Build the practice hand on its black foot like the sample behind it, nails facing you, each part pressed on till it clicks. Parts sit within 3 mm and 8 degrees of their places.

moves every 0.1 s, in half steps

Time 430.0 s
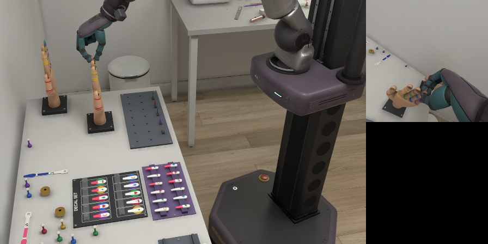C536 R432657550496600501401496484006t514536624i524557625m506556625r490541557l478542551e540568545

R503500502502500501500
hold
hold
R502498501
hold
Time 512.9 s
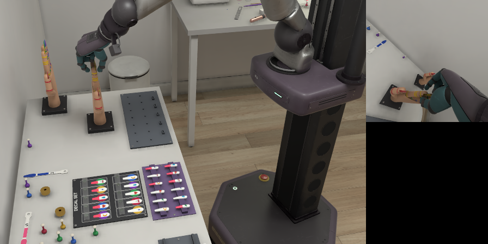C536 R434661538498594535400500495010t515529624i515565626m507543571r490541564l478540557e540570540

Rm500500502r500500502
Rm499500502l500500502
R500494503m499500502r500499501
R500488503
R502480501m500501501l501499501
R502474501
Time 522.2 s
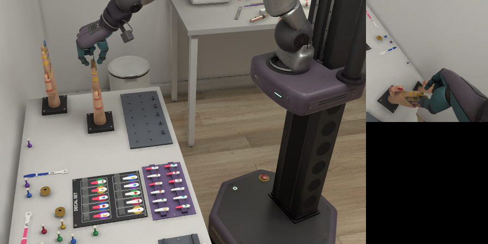C536 R435655538491594533404500472011t515529624i515565625m507543574r490540566l479539559e543566550

R502530501
R502530501
R502524501
R502516501
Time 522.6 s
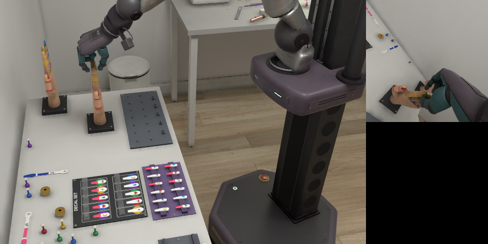C536 R435660538491594533404500472011t515529624i515565625m507543574r490540566l479539559e541567548

hold
hold
R502500501
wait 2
Rt500504500i500495500
hold
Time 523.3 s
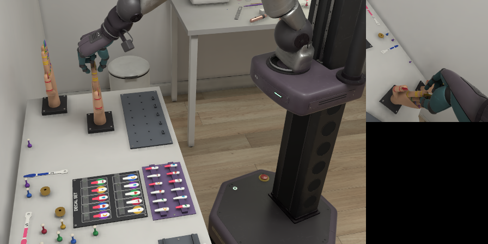C536 R435661538491594533404500472010t515529624i515564626m507543574r490540566l479539559e541567548

Rt500504500i501495500
Rt500504500i501494500
Rt500499500i500499500
Rt501506498i501493497m500500499r500500499
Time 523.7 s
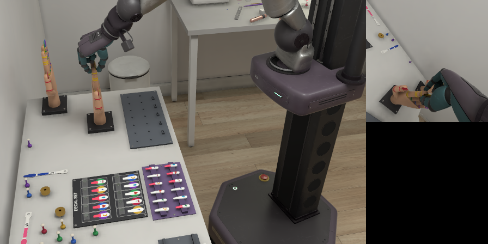C536 R435661538491594533404500472005t515532625i516560626m507544574r490540566l479539559e541567548

Rt501512496i502488495m500500497r500500497l500500498
Rt502517494i503484494l501500497
Rm500500497r500500497
Rt501516495m500500497r500500497l501501497
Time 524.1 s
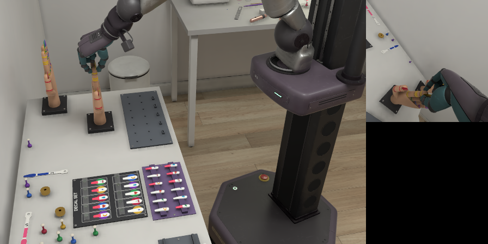C536 R435661538491594533404500472002t516534624i517558625m507544571r490540563l479539557e541567548

Rt501515495m500500497
Rm500500497r500500497l500500498
Rm500500497r500500497l500500498
hold
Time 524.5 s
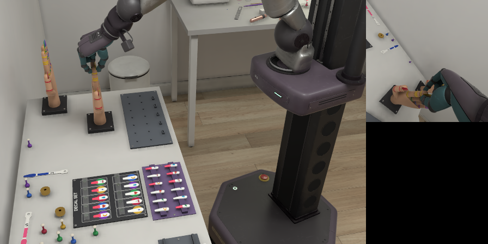C536 R435661538491594533404500472002t516534624i517558625m507544567r491540559l479539553e541567548

Rm500500497r499501497l500501498
R502498501499506502500
R502498501499512502500
R502498501500516500500t502515495m500501498r500501499l500501499
R502498501502516501500
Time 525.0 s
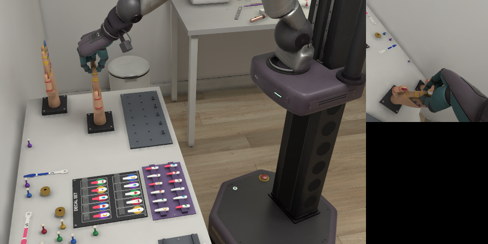C536 R435661538492594533403500477002t515534624i517558625m507544564r490541557l479541552e541568546

hold
R502498501t502513496i501487495r500502499l500501499
R502498501500502500500t502507498i500492497
Rt502506499i500494498
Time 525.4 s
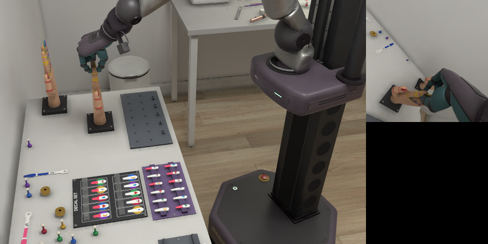C536 R435661538493594534402500482003t515533624i516558625m507545563r490543556l478542551e541568544

Rl500500501
Rt502507498r500500501
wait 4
Rt501504499i500497499
Rt500500501i500499500
Rt500498500i500502500
Rt500497500i500504500
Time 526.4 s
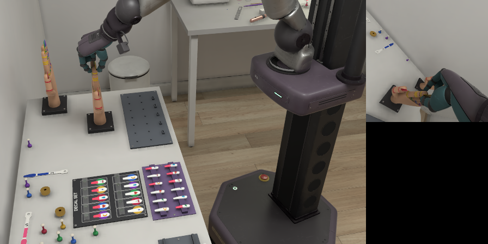C536 R435661538493594534402500482007t515531625i516560625m507545563r490543557l478542551e541568544

Ri500503500
Ri499503500m500500501
Rm500501504r500498503l500499501
Ri499502500m500500505r500499503l501497503
